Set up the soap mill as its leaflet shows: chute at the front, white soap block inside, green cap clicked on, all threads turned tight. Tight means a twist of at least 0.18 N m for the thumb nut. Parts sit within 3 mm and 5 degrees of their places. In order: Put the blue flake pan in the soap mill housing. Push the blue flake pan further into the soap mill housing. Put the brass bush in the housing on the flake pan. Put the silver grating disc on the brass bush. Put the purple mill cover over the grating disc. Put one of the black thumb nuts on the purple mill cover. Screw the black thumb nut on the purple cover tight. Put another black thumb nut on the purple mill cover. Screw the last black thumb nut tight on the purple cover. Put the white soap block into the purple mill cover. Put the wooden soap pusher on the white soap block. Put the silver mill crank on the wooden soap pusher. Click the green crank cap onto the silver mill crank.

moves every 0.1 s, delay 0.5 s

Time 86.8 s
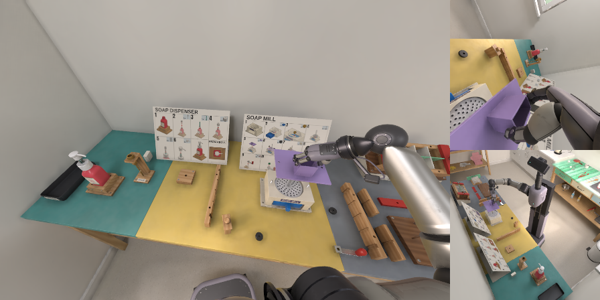C546 R569601331504593536401499514052t514507605i520572605m506572606r492537547e605588248 E488546

R499532499
R499520499
Rt500536491m500483496
hold
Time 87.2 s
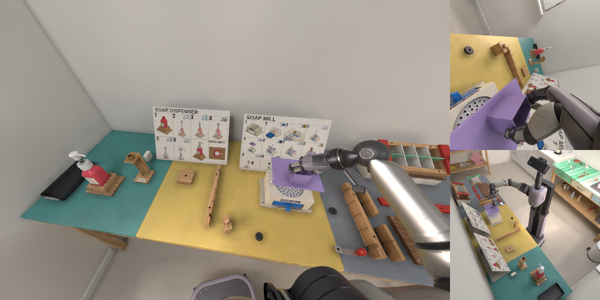C546 R569615331503593536401498514052t514507605i520572605m506572606r492537547e605591244 E488546

hold
R498499500
hold
R499501500500500499500
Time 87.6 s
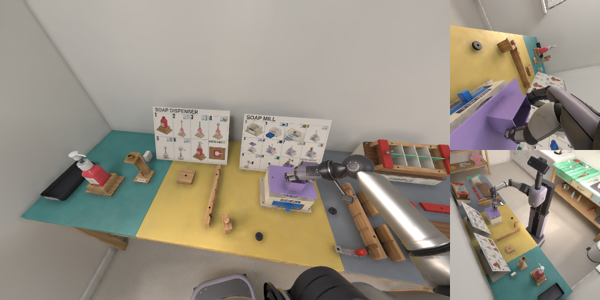C546 R569626331503593536401498514052t514507605i520572605m506572606r492537547e605592243 E488546

R499503499501500499500
R499503499
R499503499
R499502500t503536491
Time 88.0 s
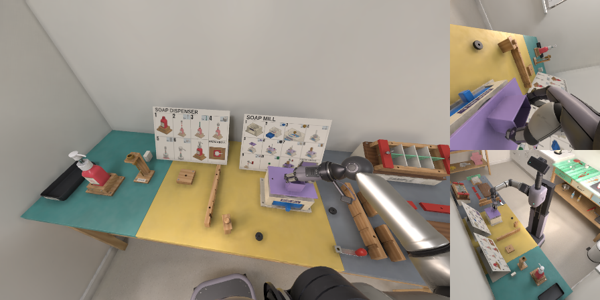C546 R569626331503593536401498514052t512507605i520572605m506572606r492537547e605592243 E488546

R499502500
R499503500e499504500
R499504500
R499505500
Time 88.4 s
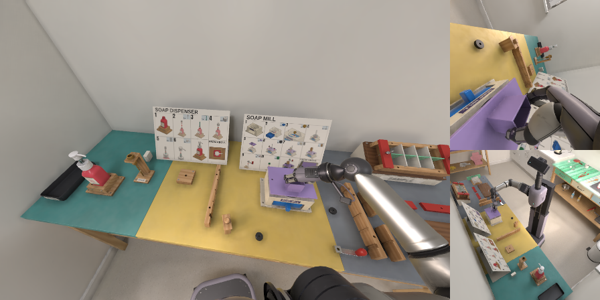C546 R569627331504593537401499514052t512507605i520572605m506572606r492537547e605592242 E488546

R499499500t504536491
hold
hold
hold
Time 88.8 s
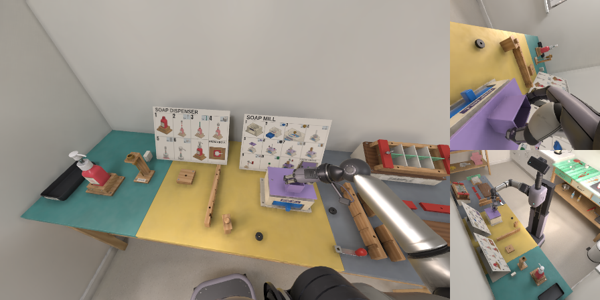C546 R569628331504593537401499514052t512508605i520572605m506572606r492537547e605593243 E488546

Rt505536491
hold
hold
R499495500
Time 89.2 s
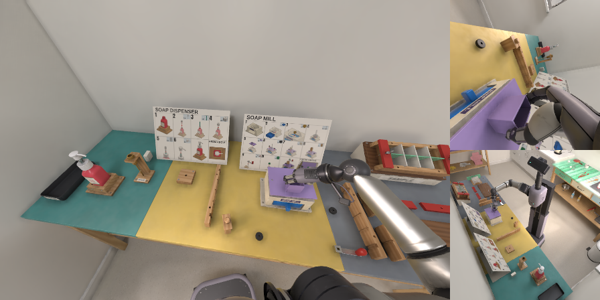C546 R569628331505593537401499514052t512508605i520572605m506572606r492537547e604593242 E488546

R499491500
R499491500
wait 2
R499498500
hold
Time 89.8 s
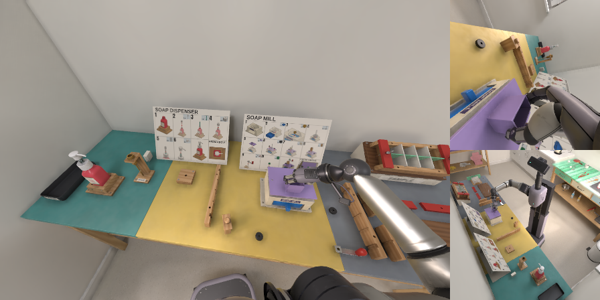C546 R569627331505593536401499514052t513507605i520572605m507572606r492537547e604593242 E488546

hold
hold
R499500500
R499502500501499499500
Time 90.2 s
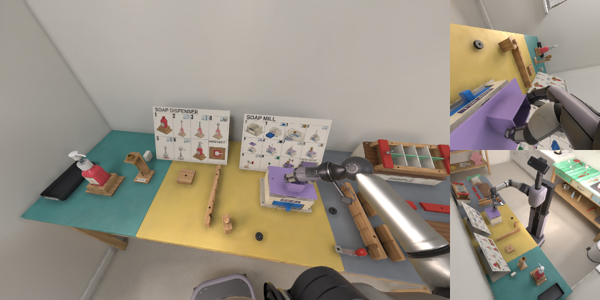C546 R569626331504593537401499514052t514507605i520572605m506572606r492537547e604593243 E488546

R499503500
R499503500
R499503500
R499502500
R499502500
R499503500
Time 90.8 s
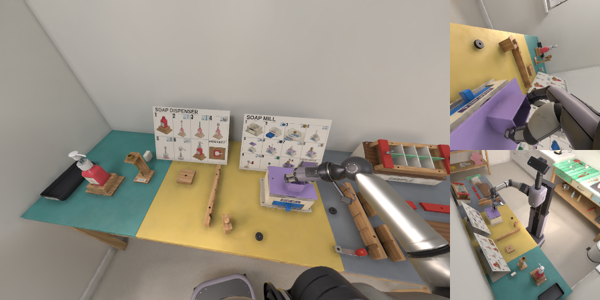C546 R569626331504593537401499513052t514507605i520572605m506572606r492537547e604592243 E488546

R499504500
R499505500
R499505500
R499505500
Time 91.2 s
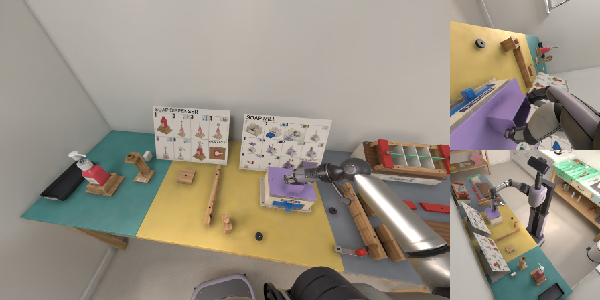C546 R569628331504593537401499513052t514507605i520572605m506572606r492537547e604593242 E488546

R499505500
R499505500
R499504499
hold
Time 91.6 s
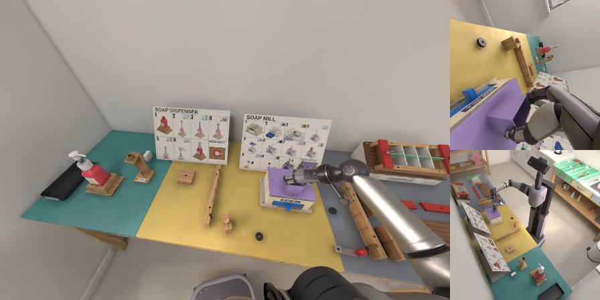C546 R569630331504593537401499513052t514507605i520572605m506572606r492537547e604593242 E488546

hold
hold
R498499502
R497500505t502528495i498485499m499486497
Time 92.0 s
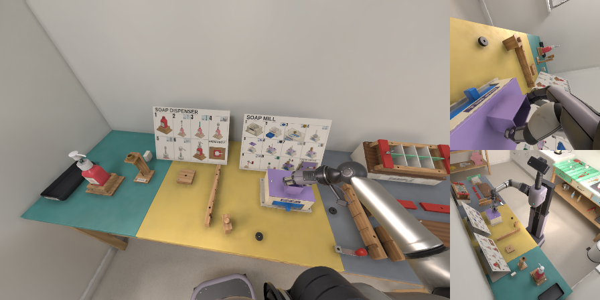C546 R570632331504593537401499513052t514507605i520572605m506572606r492537547e604593242 E488546

Rt500510499i499495500m500495499
Rt500499500i500501500m500501500
Rt499498500i500502500m500503500
Rt499498500i500504500m500504500
R499500502500500500500t499498500i500505500m500505500
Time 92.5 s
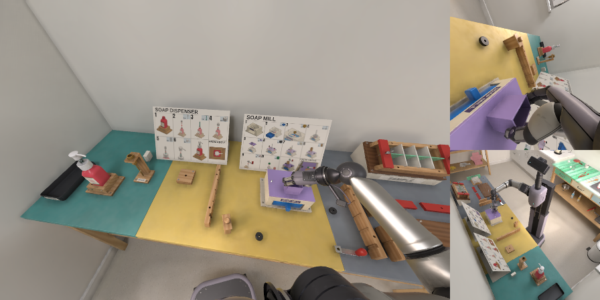C546 R569632332505593537401500513052t514507605i520572605m507572606r492537547e604592243 E488546

Rt499489499i500509500m499511500r500499504
R499499500m499507500r500497505
Rt499494500i500504500m499503500r500498505
Rt499501500m499499499r500499505
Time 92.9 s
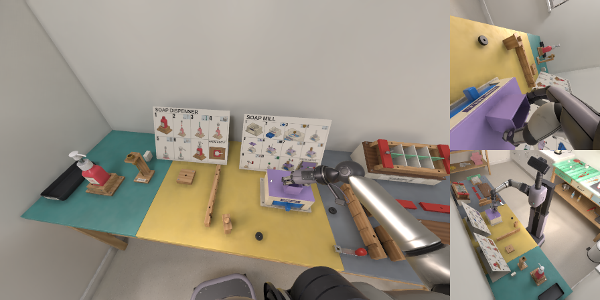C546 R569632332505593537401500513058t514503604i520574605m507574606r492537547e605592244 E488546

hold
hold
Rr500500501
hold
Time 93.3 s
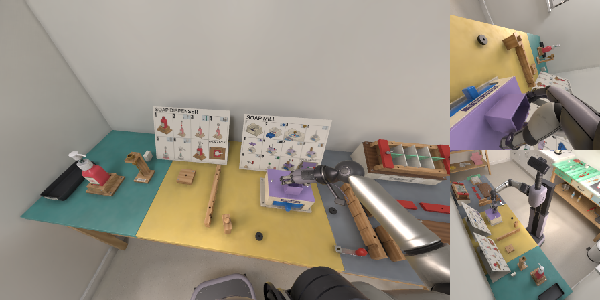C546 R569632333504593537401500513076t513494604i520582605m506583606r492534551e605592244 E488546

hold
R499486500
R499472500t500506500i500496500m500495500
R499454500t500514500i500488500m500488500
R499445499m500488500
R501448495499502500500t500506500i500490500m500495500
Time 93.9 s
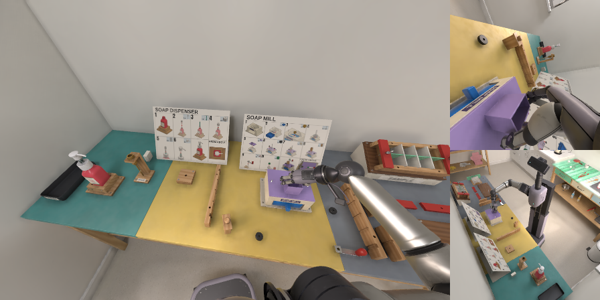C546 R569632333504593537401500513072t513497604i520582605m505581605r492534555e605592244 E488546

R505460488497505500500t500504500m500495500
R515485476494511501500t500504500i500499500m500498500
R524507466492515502500t501516499i499495500m500492499r500500499
R534524465491519502500t500505500i499497500m500498500r500499500e490527462
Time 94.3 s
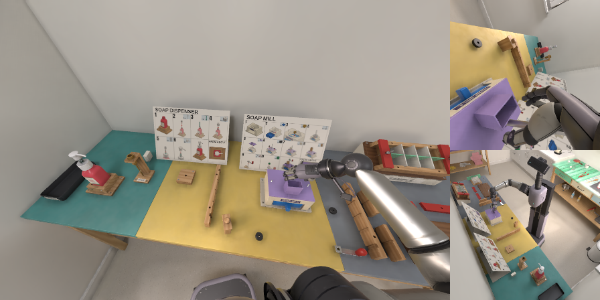C546 R569619333505593537401500513052t513507604i520573605m505572605r492534555e605590245 E488546

R541532470491520503500t500498500i500499500m500500501r500500501
R547537480491520503500m500502501
R550538489491520504500
R552538496491520504500
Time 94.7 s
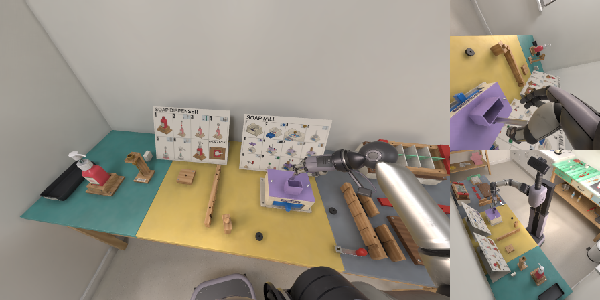C546 R574611325507595531403499524041t513514604i520568606m505567605r492534555e604593240 E488546

R553538499491520505500e499502501
R552539502492520505500e501501508
R550541505492520505500e502501513
R546543506493520505500e503500517
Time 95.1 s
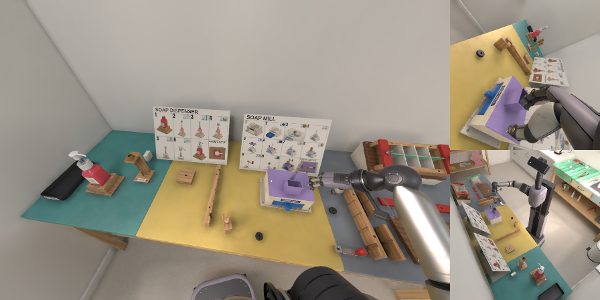C546 R590623317509598519412499547042t513512604i520567606m505567606r492534556e601599230 E488546

R539544507494519505500e502502519
R526541505496513504500e500504516
R512535503498508502500
R503522501
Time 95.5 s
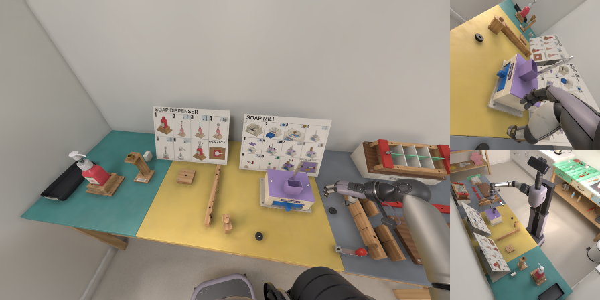C546 R609638317505600507426499567042t513512604i520567606m505567606r492534556e601600231 E488546

hold
R499502500
hold
hold
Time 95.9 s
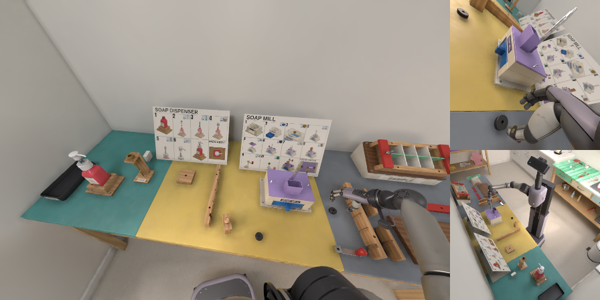C546 R619652318500600500439500579042t513512604i520567606m505567606r492534556e601601237 E488546

hold
hold
R499499501
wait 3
R499510499
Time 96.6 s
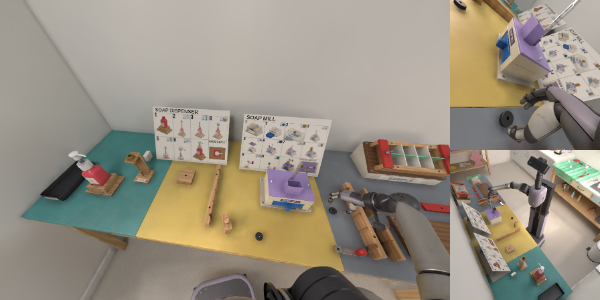C546 R619655318500600500439500580042t513512604i520567606m505567606r492534556e601601237 E488546

R499520499499500500500
R499526499
R499524500
R499516500
R499508499
hold
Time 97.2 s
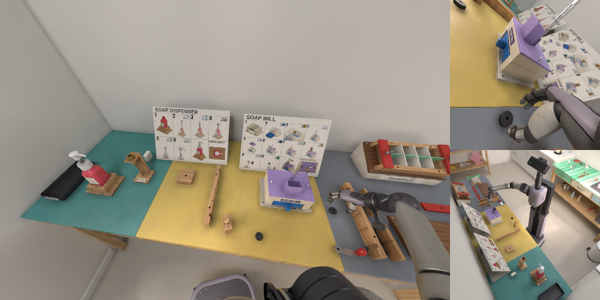C546 R620657318500600500440500580042t513512604i520567606m505567606r492534556e601602238 E488546

Rt500505501i500496500m500495500
Rt500506501i500495500m500494500
Rt500506500i500495500
Rt500506500i500494500m500494500
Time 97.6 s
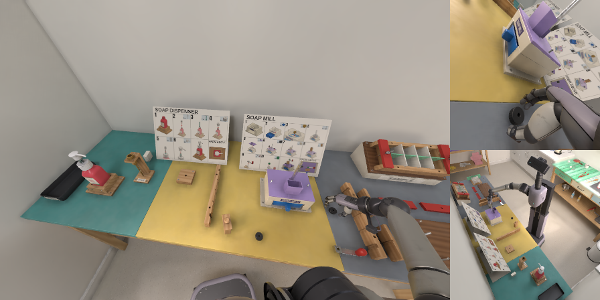C546 R619665318500600499439501580042t513512604i520567606m505567606r492534556e600603239 E488546

Rt500506500i500494500m500494500
Rt500505500i500494500m500494500
Rt500505500i500494500m500494500
Rt500502499i500498499m500498499
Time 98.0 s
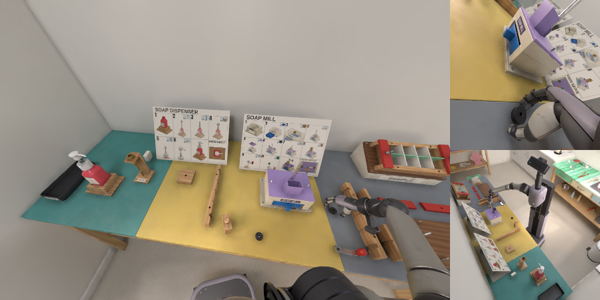C546 R620665318500600499439501580034t513516605i520563606m505562606r492534556e600603239 E488546

Rt500507498i499497499m500497498r500500499
Rt501513496i499495498m500495497r500500497
Rt501517495i499493498m500493497
hold
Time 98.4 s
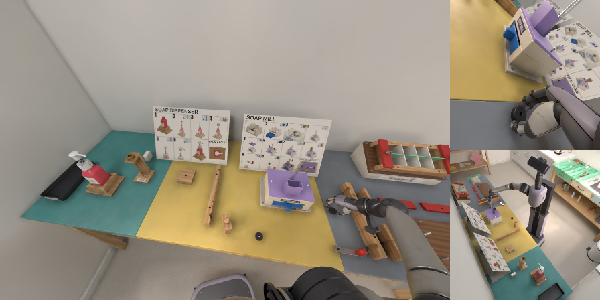C546 R620665318500600499439501580024t513521605i520557606m505557606r492534556e600603239 E488546

Rt501514496r500500498
Rr500500498
Rr500500498
hold
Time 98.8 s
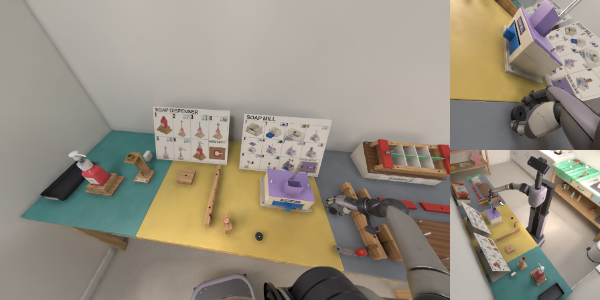C546 R620665318500600499439501580022t513522604i520556605m505556605r492534554e600603239 E488546

R499497500r500500498
R499488500e500500498
R498475500
R495461498500499500500r500501498
R490451497
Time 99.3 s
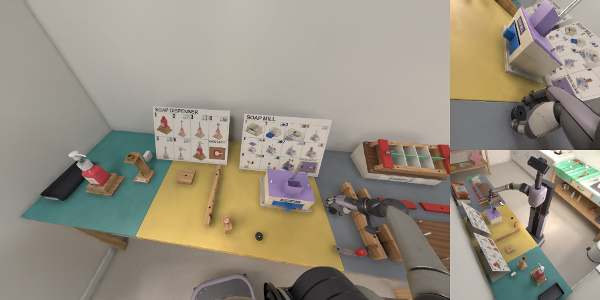C546 R620665318500600499439501580021t513522604i520556605m505556605r492534551e600603239 E488546

R481448499500498500500e503490488
R472451504500497500500e502493492
R464457514500497500500r500501499e503493502
R459464523500497500500
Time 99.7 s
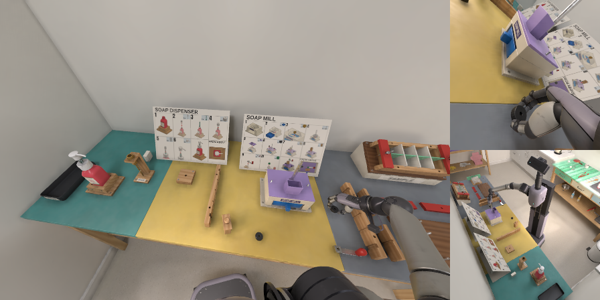C546 R619658318500600500439500579021t513522604i520556605m505556605r492534549e601602237 E488546

R457470530500497500500
R457475533500497501500
R458481534500497501500
R462488532500497500500
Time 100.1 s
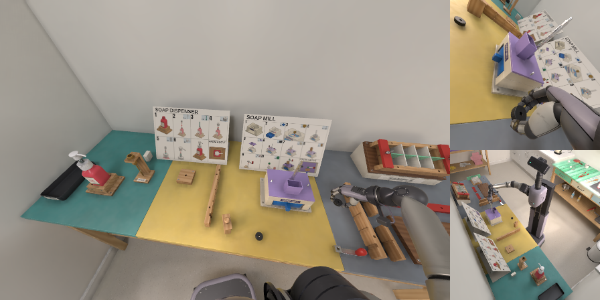C546 R611641319500600500437500578021t513522604i520556605m505556605r492535548e602598234 E488546

R473502523500498500500
R485513513
R495514504
hold
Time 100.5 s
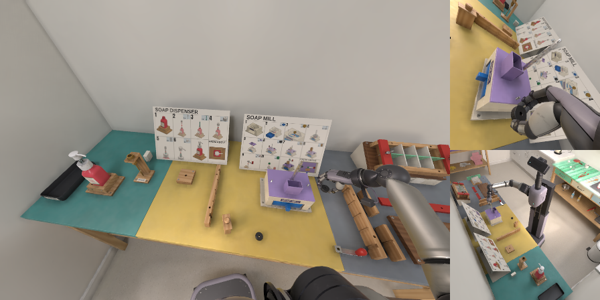C546 R596631330500600500434500575021t513522604i520556605m505556605r492536547e604593242 E488546

hold
hold
hold
R499500500
